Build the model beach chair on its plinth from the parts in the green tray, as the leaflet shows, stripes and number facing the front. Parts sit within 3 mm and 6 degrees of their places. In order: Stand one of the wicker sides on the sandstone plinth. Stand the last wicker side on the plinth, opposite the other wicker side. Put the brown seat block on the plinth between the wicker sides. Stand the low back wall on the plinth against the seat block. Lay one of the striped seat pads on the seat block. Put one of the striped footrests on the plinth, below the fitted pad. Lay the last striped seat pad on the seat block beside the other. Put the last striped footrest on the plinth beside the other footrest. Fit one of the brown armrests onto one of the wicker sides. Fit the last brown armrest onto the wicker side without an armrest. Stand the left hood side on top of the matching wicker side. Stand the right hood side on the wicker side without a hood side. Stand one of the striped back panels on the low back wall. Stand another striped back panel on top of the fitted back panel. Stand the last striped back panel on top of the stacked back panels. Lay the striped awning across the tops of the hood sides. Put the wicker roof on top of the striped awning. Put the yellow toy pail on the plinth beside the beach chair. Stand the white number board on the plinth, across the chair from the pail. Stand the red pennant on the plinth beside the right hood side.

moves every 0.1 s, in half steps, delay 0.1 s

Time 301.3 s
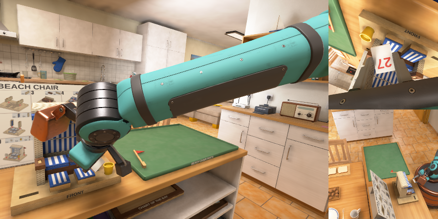C511 R453558355464567565448543427035

R377498442501526583500
R387504452500520575500
R401512462498514565500
R428524473499510547500
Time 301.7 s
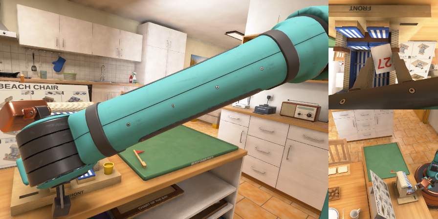C511 R434558347449547572424515437035

R452536485500506531500
R476540490499502516500
R489534496
R497524496
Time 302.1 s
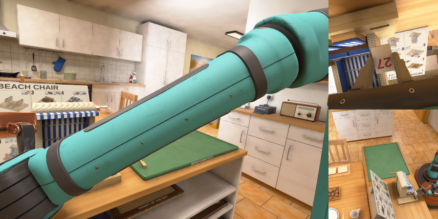C511 R426563344444538574421501439035

hold
hold
R502500500
hold
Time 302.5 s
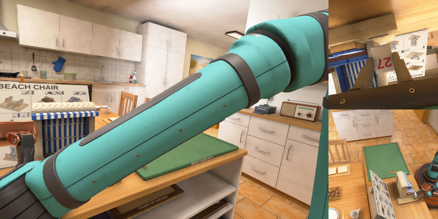C511 R426566344443538573421500439035

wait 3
R502500498498500500500
R502506498495500497500
R502510498
R502512498
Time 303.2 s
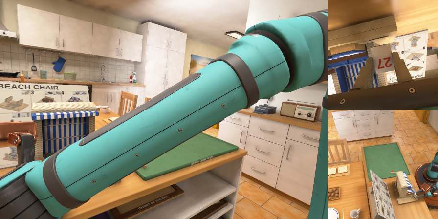C511 R425567344444540573421500439035

R502512498
R504512497
R504512499
R504512499
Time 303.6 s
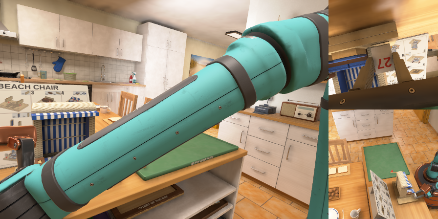C511 R426569344444540572421500439035

R502514500
R502514498
R502514498
hold
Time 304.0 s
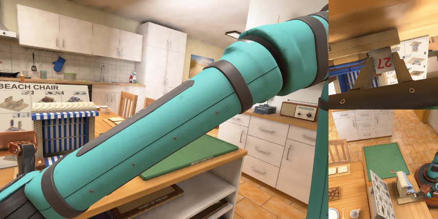C511 R425572344444540573421500439035

hold
hold
R502498500498500498510
R502498498498500498507
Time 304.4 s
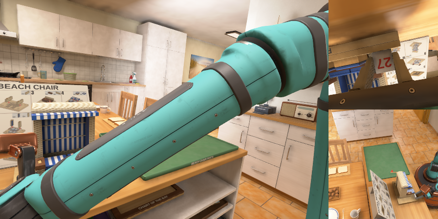C511 R426572344444540573421500439041

hold
R502496498500500500500
R502490500
R502476500502500502500
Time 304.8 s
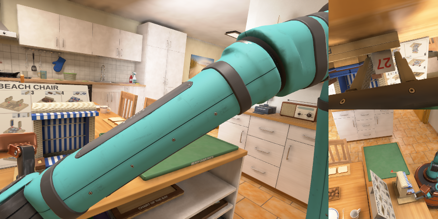C511 R425572344444541572421500439042

R502456500
R504430499
R504414499
R506410499502498498500
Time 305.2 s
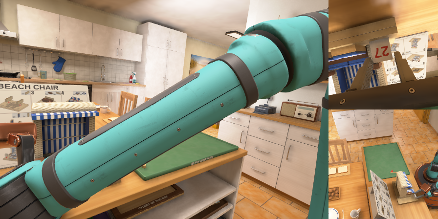C511 R426564344444540573421500439042

R514420501500496492500
R532442506502490477500
R552458515503482463500
R572476525504474446500
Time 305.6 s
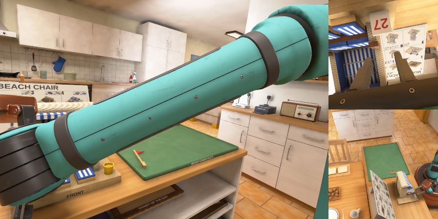C511 R429553345445545571424509435042

R586486533504466436476
R588494536503458432500
R589498538503452430500
R583502541502448433500
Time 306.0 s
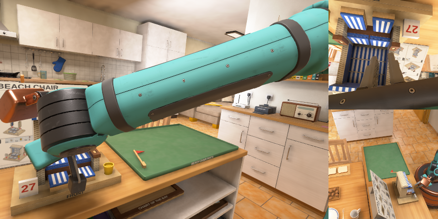C511 R443552351451562561447534422018

R580504544500446435500
R574506547498444437500
R570508548497440440500
R568510550495438442500
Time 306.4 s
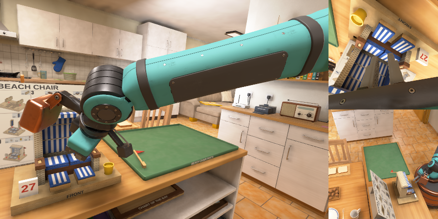C511 R455553359460579547488546412018

R565510553492434447500
R563512555490432449500
R560512560487428452500
R557514563485424454500
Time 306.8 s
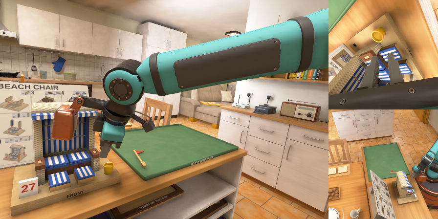C511 R465556368470591530534539414018

R556514569482420457500
R553516574478416459500
R552516580475412462500
R547520587471406465500
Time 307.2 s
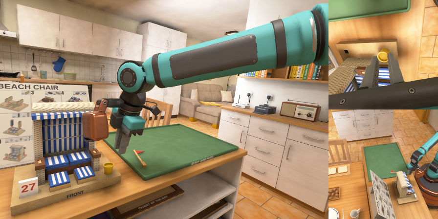C511 R473559379484598509575518437018

R544522593466402470500
R539526598461400475500
R534528604458400482500
R526530605455404488500
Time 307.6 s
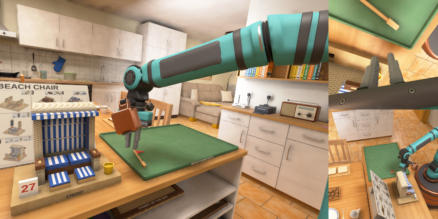C511 R479562395500599484599498485018

R519530602454412492500
R511532592458424496500
R505532579465440498500
R503530557475458499500
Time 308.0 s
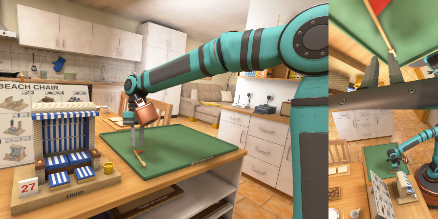C511 R481568410514592464595497530018

R501526536484474499500
R501518518492486500500
hold
hold
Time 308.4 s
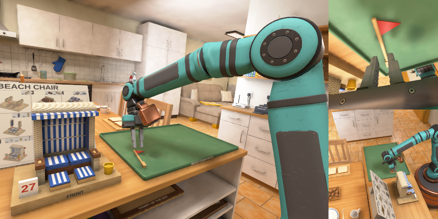C511 R481571415519589459591500542018

hold
hold
R502508500
R504518499
R504532499
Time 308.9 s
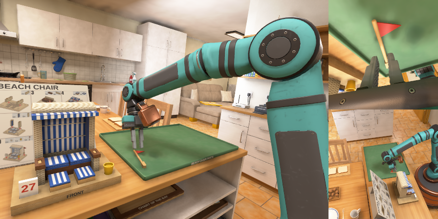C511 R481573415519589459591500542018

R504540499
R502536498
R502528498
R502514498
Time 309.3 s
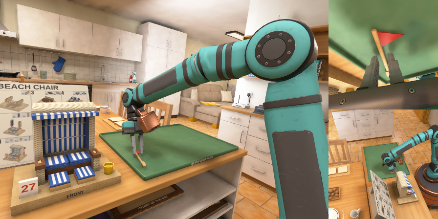C511 R481579415519589459591500542018

R502506500500502500482
R502500500
hold
hold
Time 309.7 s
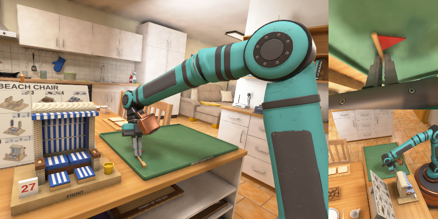C511 R481580415519589459591500541006

R502494498
R502482498
R502466498500502500500
R497446496502516498500
R493436495505534493500
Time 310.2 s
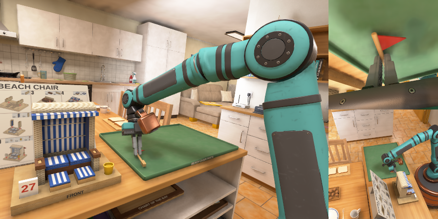C511 R481577415519589459592500540006

R484434493506560489500
R478438490505580485500
R471446487503596481500
R469452486500602478500
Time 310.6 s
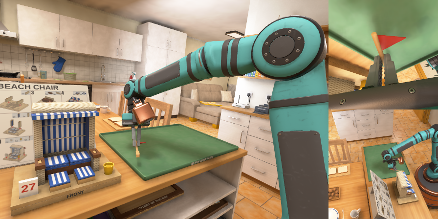C511 R478567414511589457599492508006

R469458486498606476500
R469462486493608475500
R469466486489608474500
R469470486485608472500
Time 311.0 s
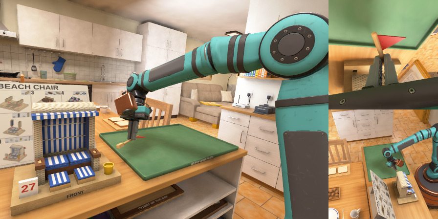C511 R473561412496588453585478452006

R469472486481606473500
R469474486476606472500
R469474486472604471500
R469476488468602469500
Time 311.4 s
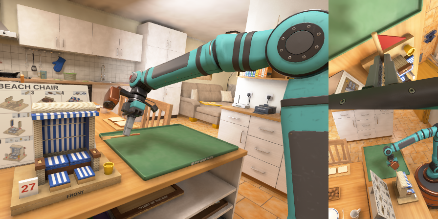C511 R468557409481585451539460417006

R469478488462600469500
R469480486460598469500
R469480486455596468500
R469480486453594466500
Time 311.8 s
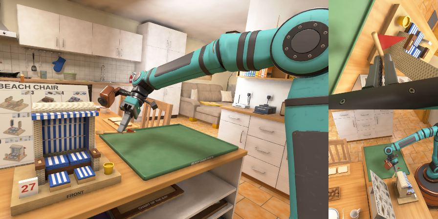C511 R462554408468579448483441421006

R469480488447592467500
R469482488445590466500
R471484485440588464500
R471484485436586465500
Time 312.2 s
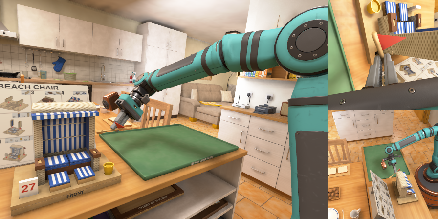C511 R457551406454571446438431462006

R471486487432582464500
R471486487430580464500
R469490488426576463500
R471490487424572463500
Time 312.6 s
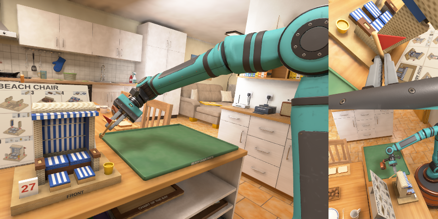C511 R452549404442561445420443520006

R471494487424566465500
R475496488427558469500
R478500490436548473500
R482504493447538477500
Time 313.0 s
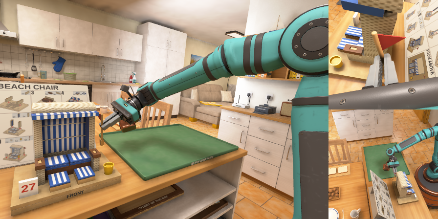C511 R446549402432548445430481569006

R489510494463526485500
R495514495476516490500
R499512496
hold
